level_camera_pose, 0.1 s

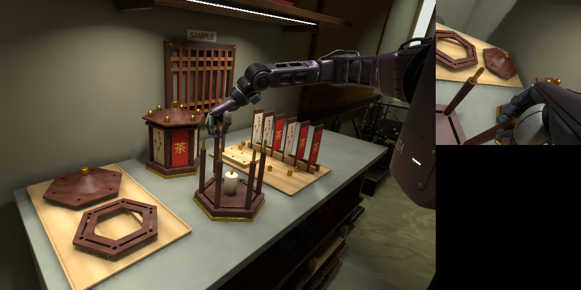R 16 258 725, -3 100 0, -100 -3 3, 7, tips 12 29 104, 20 47 105, 5 51 105, -9 36 47, -18 35 42. Base. Camera 446, 2 37 93, 100 -6 0
R504565431497600500400497503007t500500500i500500500m500500500r500500500l500500500 B500500500

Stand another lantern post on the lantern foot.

R504565431497600500400497503000t501513495i499494498m500492496
